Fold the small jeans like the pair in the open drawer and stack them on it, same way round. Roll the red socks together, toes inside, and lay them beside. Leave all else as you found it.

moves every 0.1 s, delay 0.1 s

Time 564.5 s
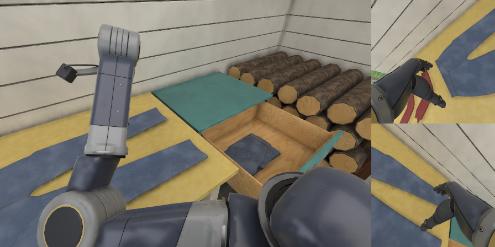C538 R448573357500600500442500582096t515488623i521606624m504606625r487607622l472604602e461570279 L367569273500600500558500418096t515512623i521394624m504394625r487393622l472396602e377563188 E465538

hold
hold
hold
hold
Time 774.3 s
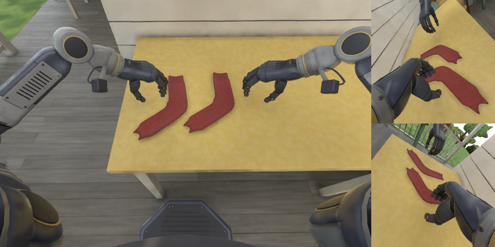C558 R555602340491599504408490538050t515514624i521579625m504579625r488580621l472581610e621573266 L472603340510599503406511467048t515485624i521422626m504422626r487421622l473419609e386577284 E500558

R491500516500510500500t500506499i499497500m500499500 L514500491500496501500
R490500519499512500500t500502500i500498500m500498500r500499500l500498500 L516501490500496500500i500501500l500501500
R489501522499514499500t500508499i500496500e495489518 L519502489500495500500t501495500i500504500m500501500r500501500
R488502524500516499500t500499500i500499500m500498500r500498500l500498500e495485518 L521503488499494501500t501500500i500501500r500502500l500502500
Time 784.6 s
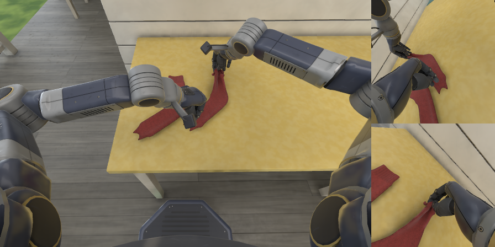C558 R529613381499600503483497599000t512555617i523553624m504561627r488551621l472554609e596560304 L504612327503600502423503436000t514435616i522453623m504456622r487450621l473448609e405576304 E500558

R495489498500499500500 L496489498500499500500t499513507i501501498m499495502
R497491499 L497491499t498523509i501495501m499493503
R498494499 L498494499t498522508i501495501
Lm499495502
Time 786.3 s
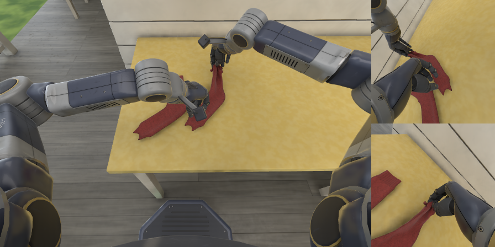C558 R527608381499600503482497598000t512555617i523553624m504561627r488551621l472554609e596557305 L506611330501600502430502428013t511467626i526439623m503439625r487439621l473438609e409573307 E500558

L504507503500496500500t502507499i499494501m500494500r500494500l500493500
L504507503500497500500t501503500i498498501m500498501r500498500l500498500
L504507503500498500500t501506500i499494501m500494501r500494500l500494500
L503508502500498500500t501503499i498497500m500498500r500497500l500498500
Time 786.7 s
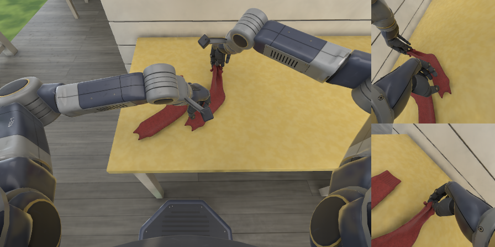C558 R527608381499600503482497598000t512555617i523553624m504561627r488551621l472554609e595557305 L508614331500600501434501425024t513472626i524434624m503433625r487434621l473432609e412574309 E500558

L503510502t501506499i498494500m500495500r500494500l500494500
L503511501t501502499i499498500m500499500r500499500l500498500
L502510501t501504500i499496501m500496500r500496500l500496500e501502500
L501509500
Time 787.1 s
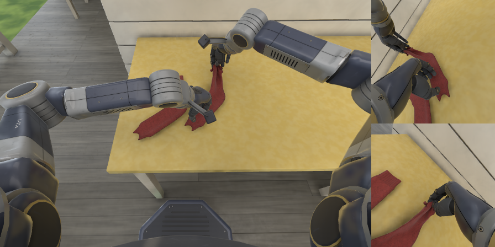C558 R527608381499600503482497598000t512555617i523553624m504561627r488551621l472554609e595557305 L510619333500600501435501424033t514477624i522429625m503429625r487429622l473427609e414577309 E500558

L500509500
L500508499
hold
L499501499
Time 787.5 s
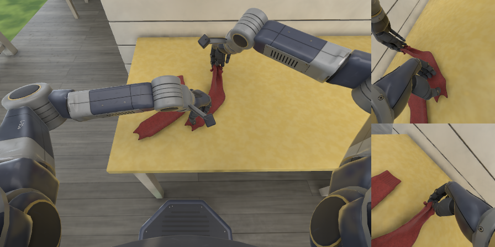C558 R527608381499600503482497598000t512555617i523553624m504561627r488551621l472554609e595557305 L510623333500600501435501424038t515479625i521427625m503427625r487426622l473425609e414578308 E500558

hold
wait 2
L500501499
L500502499
L500503499
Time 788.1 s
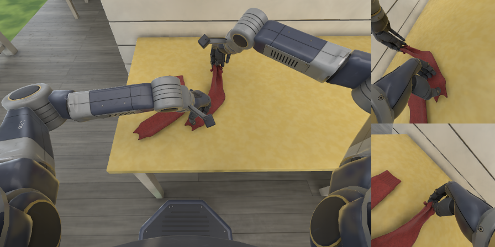C558 R527608381499600503482497598000t512555617i523553624m504561627r488551621l472554609e595557305 L510623333500600501435501424038t515479625i521427625m503427625r487426622l473425609e414579308 E500558

L500503499
L499502499
L499503499
R500500499
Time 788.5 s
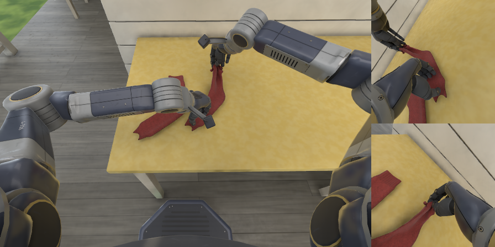C558 R527608381499600503482497598000t512555617i523553624m504561627r488551621l472554609e595557305 L510624333500600501435501424038t514479625i521427625m503427625r487426622l473425609e414579308 E500558

Lm501500500
Lt501501500
L500502499i499500500
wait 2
L499502499t501500500
Lm500499501
Lr500503500l500502500
L500503499t501490498i500505499m500502499r500506500l500505500
L500503500t502479495i500511498m500505499
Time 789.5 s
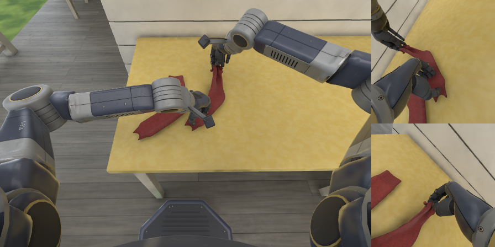C558 R527608381499600503482497598000t512555617i523553624m504561627r488551621l472554609e596557305 L510624333500600501435501424038t515480624i520427625m504427625r487428622l473426609e414579308 E500558

L500502500t503466488i500518495m500509497l500504500
L501502500t504464484i500521494m500512497r500503500l500503500
Lt503477489m500510497r500504500l500505500
L501501499t502487495i500512497m500506500r500505500l500505500
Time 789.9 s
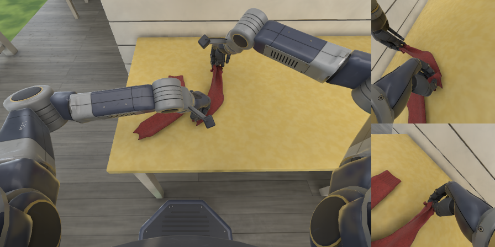C558 R527608381499600503482497598000t512555617i523553624m504561627r488551621l472554609e596557305 L510625333500600501435501424001t517454617i521439623m504436622r487432622l473431610e414579308 E500558

L500502500t501491497i499512497r500505500l500505500
L501502500t501496499i499510498r500505500l500505500
L501503500t500499501i499507499m500501501r500505500l500505500
Lt500501501i500506499m500500501
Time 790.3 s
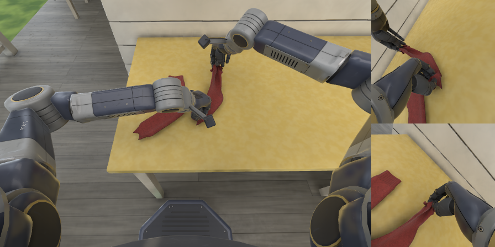C558 R527608381499600503482497598000t512555617i523553624m504561627r488551621l472554609e596557305 L511624334501600502435502424000t516453619i521439624m504441623r487439622l473437610e414580308 E500558

L500503500t500501501r500503500l500503500
L500503500t500498500m500501500
L500502500t501491497i499508497m500503499
L500502500t502485494i499511496m500504499r500501500
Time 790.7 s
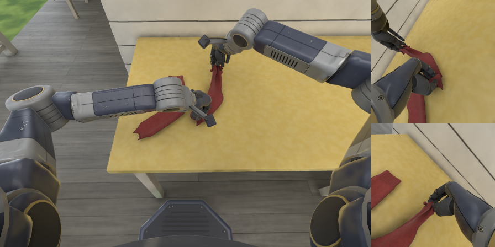C558 R527608381499600503482497598000t512555617i523553624m504561627r488551621l472554609e596557305 L511624334501600502435502424000t516457621i521442624m504442624r487443622l473441610e415580308 E500558

L501502500t504474486i499518493m500507498l500501500
L501503500t505472484i499519492m500507497r500501500
L501503500t505471483i499521491m500508497r500502500l500502500
Lt505470482i499522490m501508496
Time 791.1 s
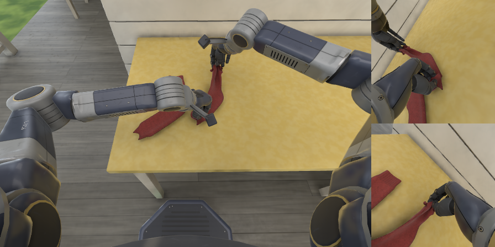C558 R527608381499600503482497598000t512555617i523553624m504561627r488551621l472554609e596557305 L511624335501600502435502424000t515455621i520441625m504444623r487444622l473442610e415580309 E500558

L500502500i500523490m501509496r500502500l500502500
L500503501t506470481i499524490r500502500
hold
Lt506469481l500501500
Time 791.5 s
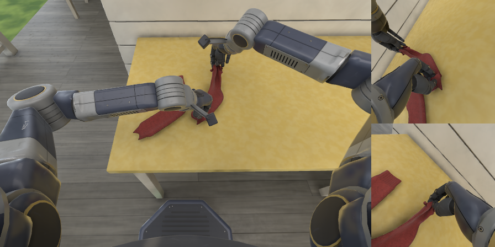C558 R527608381499600503482497598000t512555617i523553624m504561627r488551621l472554609e596557305 L512624335501600502435502424000t515454621i520441625m504444624r487446622l473444610e415579309 E500558

L500503498m501509496r500501500
Ll500501500
Li496524489m500510496
L500502498r500501500l500501500
hold
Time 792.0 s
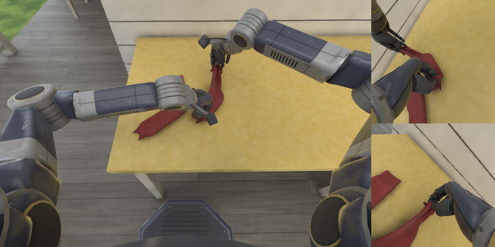C558 R527608381499600503482497598000t512555617i523553624m504561627r488551621l472554609e596557305 L512624335501600502435502424000t516453621i523442625m504444624r487448622l473445610e415579309 E500558

Lt506469481i498525489
hold
Li498525488m502510495l500501500
L499503499t506468480i497526488m502511495r500501500
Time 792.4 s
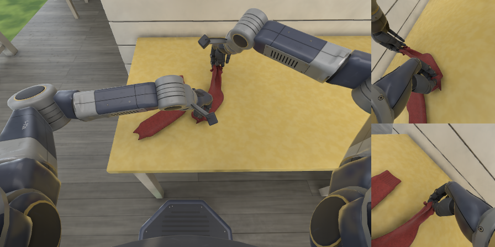C558 R527608381499600503482497598000t512555617i523553624m504561627r488551621l472554609e596557305 L512624335501600502435502424000t515453621i523442626m503445624r487448622l473446610e416579309 E500558

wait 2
L499501499l500501500
R500499499 L499498499
R499497499 L499494498r500501500
R499496499 L499489497500501500500
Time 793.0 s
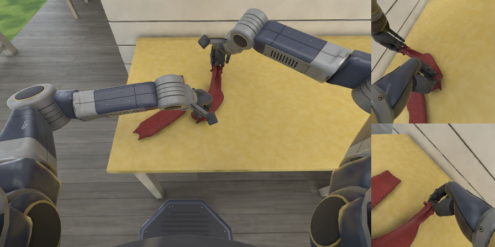C558 R527608381499600503482497598000t512555617i523553624m504561627r488551621l472554609e596557305 L512624335501600501435501424000t516453621i522441626m504445625r487449622l473448610e415579309 E500558

R498496499 L498486497
R498496499 L497484497500501500500
R497496499 L495483497
R496496499 L494482497500501500500
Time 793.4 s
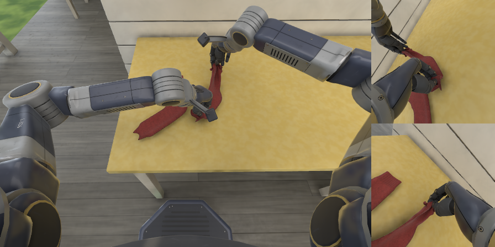C558 R527606381499600503482497598000t512555617i523553624m504561627r488551621l472554609e595557305 L511618334501600501434501425000t516453621i522441626m504445625r487450622l473448610e415577309 E500558

R495496498 L493483496500502499500e493489499
R494497498 L493485495
R494497498501500500500 L492488495501501500500
R493497499 L491491495501502500500
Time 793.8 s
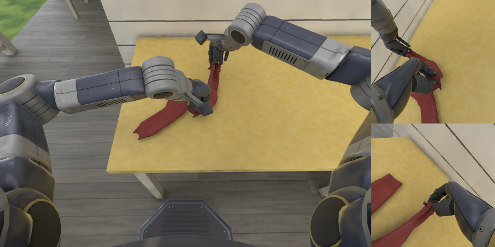C558 R525605380499600503482497598000t512555617i523553624m504561627r488551621l472554609e594556306 L508611333502600501433502426000t516453621i522441626m504445625r487450622l473448610e411573309 E500558

R491498498 L489492495500502500500
R489498497 L487493494499502500500
R486498496e492496505 L484494494500502500500
R483498495e490494506 L482494494500502500500
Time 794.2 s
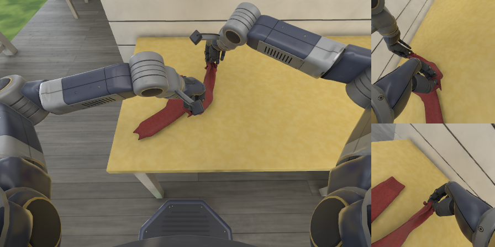C558 R520604380499600504482496598000t512555617i523553624m504561627r488551621l472554609e591555308 L503607331502600502431502428000t516453621i522441626m504445625r487450622l473448610e405571305 E500558

R480498494 L480495493500502500500
R478498493 L478495493500503500500
R476498493 L476496493500503500500
R475498492 L474496493500502500500e477500478
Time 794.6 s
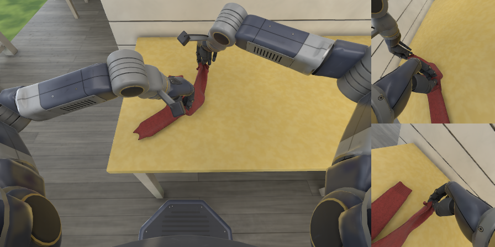C558 R513604378499600504482496598000t512555617i523553624m504561627r488551621l472554609e587554310 L495605328502600502428503430000t516453621i522441626m504445625r487450622l473448610e398572300 E500558

R476499492 L475497493500502500500e477499477
R478499493 L478498494500502500500
R482499494 L481499495
R485499495 L484499495499501501500
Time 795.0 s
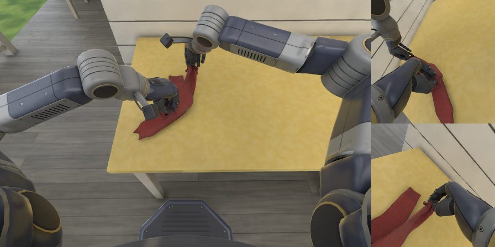C558 R502603375500600504482496598000t512555617i523553624m504561627r488551621l472554609e580554314 L484604326502600502426503433000t516453621i522441626m504445625r487450622l473448610e389572290 E500558

R488499496 L489499496
R492499497 L492499497500501500500
R496500498 L496500498
Re499496500
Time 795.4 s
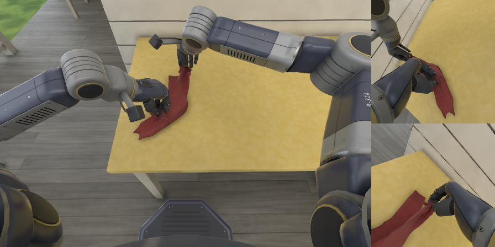C558 R497603374499600504482496598000t512555617i523553624m504561627r488551621l472554609e576554315 L478604325502600502425503433000t516453621i522441626m504445625r487450622l473448610e385573284 E500558

hold
hold
hold
hold
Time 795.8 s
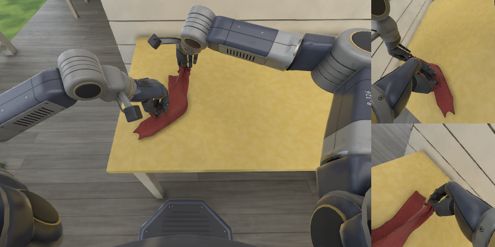C558 R496603374499600504482496598000t512555617i523553624m504561627r488551621l472554609e575552315 L478604324502600502425503434000t516453621i522441626m504445625r487450622l473448610e385573284 E500558

hold
R501502499 L500501499
R501504499 L500504499
R500507499 L499507498
R499509499500501500500 L499509498
R499512499 L498511499
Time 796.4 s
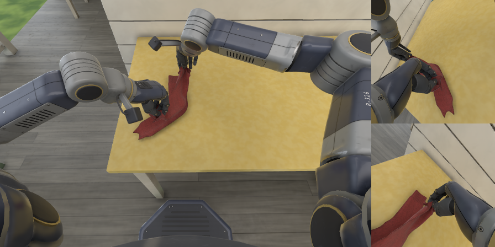C558 R496605374499600504482496598000t512555617i523553624m504561627r488551621l472554609e575553315 L478605324502600501425503434000t516453621i522441626m504445625r487450622l473448610e385575283 E500558

R499514499 L496513499
R498514499500501500500 L495513499501500500500e497506490
R497513500 L495513500
R495513501500502501500 L495513500
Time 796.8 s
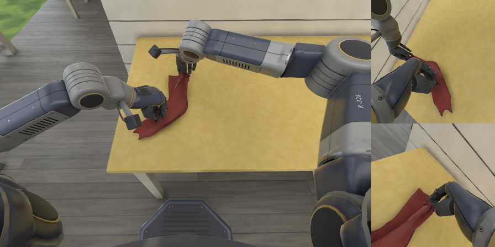C558 R496611374500600503483497599000t512555617i523553624m504561627r488551621l472554609e574557316 L476611324502600502425503434000t516453621i522441626m504445625r487450622l473448610e384578279 E500558

R494513502 L493512501
R492513503501502500500 L492512501
R490512504501502500500 L490512501
R490510504500502500500 L491510501
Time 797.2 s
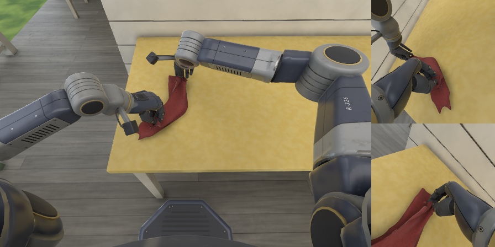C558 R493617375499600503486496599000t512555617i523553624m504561627r488551621l472554609e571560317 L473617325502600502425503434000t516453621i522441626m504445625r487450622l473448610e382582274 E500558

R492508503500502500500 L492508501
R494505502 L494506501
R496503502e491500502 L496504500
Re496497501
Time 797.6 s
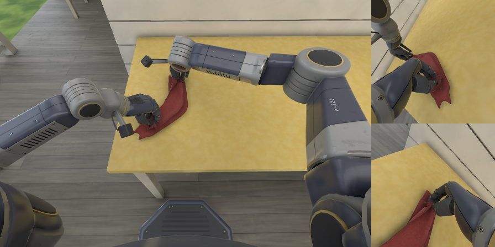C558 R489621377499600503488497599000t511555617i523553624m504561627r488551621l472554609e566563318 L469621326502600502425503434000t516453621i522441626m504445625r487450622l473448610e381584270 E500558

R500499500 L500500500
R501499499500501500500
hold
hold
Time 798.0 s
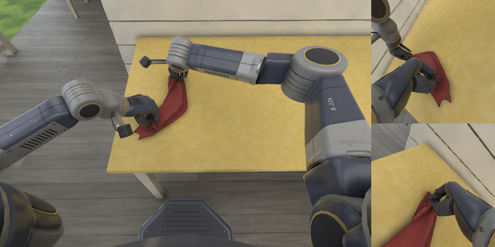C558 R488622377499600503489496599000t511556617i523553624m504561627r488551621l472554609e564562318 L469622326502600502425503434000t516453621i522441626m504445625r487450622l473448610e381584269 E500558

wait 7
R501499500t508518489i496483492m500485493 Lt505471483i497525489m500510495r500499500l500499500
R500499501t506504499i497492497m500490496r500504500l500504500 L500500498t502486493i498515494m500505498r500495500l500496500
R499499502t504485506i498503500m500497498r500508500l500506500 Lt500505501i498503498m500498500r500492500l499492500
R499500502t504479507i499507501m501499498r500508500l500506500 L500499498t499512503i498499499m500496501r500492500l499492500
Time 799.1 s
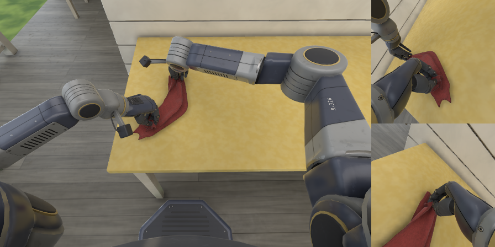C558 R488622378500600503489496599000t511555617i523553624m503561627r488552621l472554609e564562318 L469622326502600502425503434000t516454621i523441626m504445625r487448622l473447610e381584269 E500558

R499500502t506472508i498510501m501501498r500508500l500507500 L499499497t500517503i499496499m500492500r500492500l501494499
R500499502t506476506i498507501m500500498r500504500 L498499497t500515503i500496500m500495501r500495500l501495500
R500499502t501488502i499506500m500505500r500505500l500507500 L498499497t500509501i500495500m500494500r500494500l500493500
R500499502t499498500r500504500 L498499497t500503500i500496500
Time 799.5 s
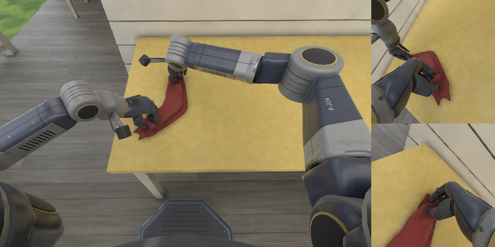C558 R488622379500600503489497599017t516530625i521562625m504561625r488562621l472563609e563562318 L468622325502600502425503434016t515469624i521438625m504438625r487439622l473438609e381584268 E500558

R501499502t499500499i500504500m500506501r500505500l500505500 L498499496t500502499i500495500m500496499r500495500l500494500
R501499502l500503500 L498499496m500497500
R501499502t500497500i500504500m500505500r500505500l500505500 L497499496t500504500i500496500m500496500r500495500l500496500
R501498502m500503500 L497499496t500504500i500496500m500496500r500496500l500496500
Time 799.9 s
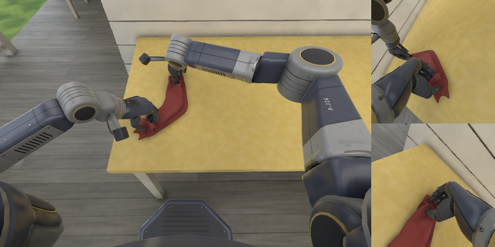C558 R487622380500600503489497599025t515527624i521567625m504567626r488567621l472569609e563562318 L467622324502600502425503434025t515473624i521433625m504433625r487433622l473430609e380584266 E500558

R502497503t500496500i500504500m500504500r500504500l500504500 L497498496t500504500i500496500m500496500r500496500l500496500
R503494503r500503500l500503500 L497496495t500504500i500497500m500497500r500497500l500497500
R504487504t500497500i500503500m500502500 L495490494l500498500
R505480504t500497500i500502500m500502500r500502500l500502500 L494485494t500502500i500498500m500498500r500498500l500498500e494489495
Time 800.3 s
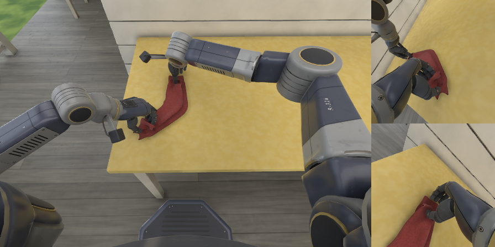C558 R488621382499600503489497599034t515523625i521571625m504571626r488572621l472574609e562562318 L465621323502600502425503434034t515478624i521428625m504429625r487428622l473426609e379583263 E500558

R507478502500499500500 L494485494
R509480499500497500500t500498500i500502500m500502500r500502500l500502500 L496487494t500502500m500498500r500498500l500498500
R515484495500494500500 L497490496501500499500i500499500
R522488492501492500500t500499500l500502500e528493494 L498493497501500498500i500499500
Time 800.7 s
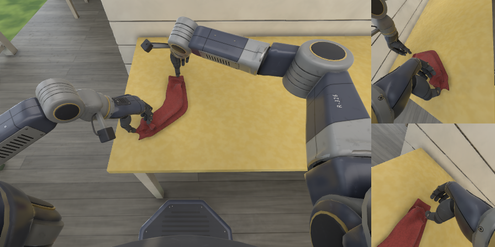C558 R491612383499600504487496599038t515520625i521573625m504574626r488574621l472576609e565558318 L462615320502600503425504434038t515480624i521426625m504426625r487426622l473424609e377579261 E500558

R530489489501491500500t500499500r500501500e538494489 L499495496501500498500
R536490485500490500500t500498500i500501500m500501500r500501500e542498486 L499495497502500499500t500501500i500499500m500499500r500499500l500499500
R540491483500490501500r500501500e545501481 L499496497502500499500i500499500
R542492483500491501500i500502500m500502500r500502500l500501500e544501478 L499497497501500498500t500502500i500498500m500498500r500498500l500498500
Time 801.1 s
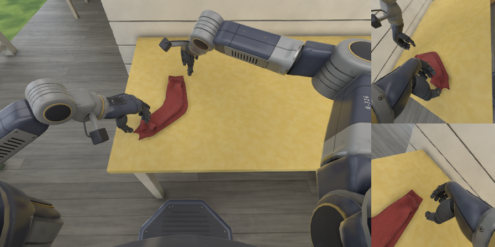C558 R503607379499600504474495596041t515519625i521575625m504575626r488575621l472578609e581556313 L461612319505600505425507434040t515481624i521425625m504425625r487425622l473423609e376580257 E500558

R541493484500491500500i500501500r500501500e540501476 L499497498501500498500
R538494485500491500500e536501475 L499497498501500499500
R534496486500491500500e531503475 L499498498501500499500
R531497488500492500500e524505478 L499498498501500499500
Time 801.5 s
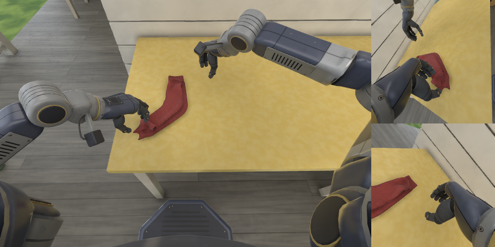C558 R520604372498600505460495592044t515518625i521576625m504576626r488577621l472578609e599556303 L461611319507600506426510434044t515483624i521424625m504424625r487423622l473421609e376581254 E500558

R530497489500493500500e523504477 L499498498501500499500
R530497488500492500500 L499499498
R529497488500492500500 L499499498
R528497489500493500500 L499498498501500499500
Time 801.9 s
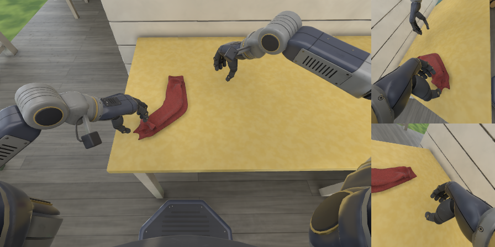C558 R533603367497600505449494586044t515518625i521576625m504576626r488577621l472578609e609558292 L460611318509599508426512434044t515483624i521424625m504424625r487423622l473421609e376582252 E500558

R528498490500493500500
R527498490500493501500
R526499490500493501500e511507480 L500499499501500499500
R524499491500493500500e508505484
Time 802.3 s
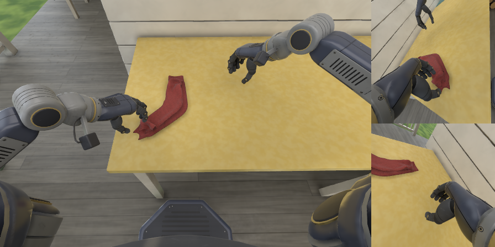C558 R545602363496600506440493580044t515518625i521576625m504576626r488577621l472578609e616563282 L460610318510599509426513434044t515483624i521424625m504424625r487423622l473421609e376582250 E500558

R515499494500495500500e505503490
Re501500498
hold
hold
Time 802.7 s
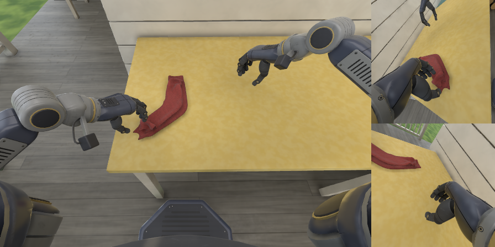C558 R552602361495600505435493575044t515518625i521576625m504576626r488577621l472578609e618564277 L460610318511599509426514434044t515483624i521424625m504424625r487423622l473421609e376583250 E500558

hold
hold
L502500500
L504502502499500501500t500499500r500501500l500501500
R500499499 L506504504498500502500i500501500m500501500
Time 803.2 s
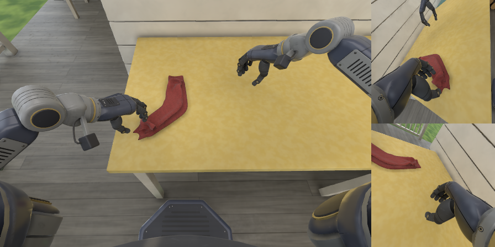C558 R552602361495600505435493576044t515518625i521576625m504576626r488577621l472578609e618564277 L460610319511599509426514434044t515483624i521424625m504424625r487423622l473421609e376582252 E500558

L507505506498500502500i500500501m501500500r500502500l500502500
L508506506498500503500t501494500i500503500m500501500l500501500
L508508506498500503500t500498500i500502500m500502500l500501500
L508509505497500503500t501492499i500505499m500503500l500501500
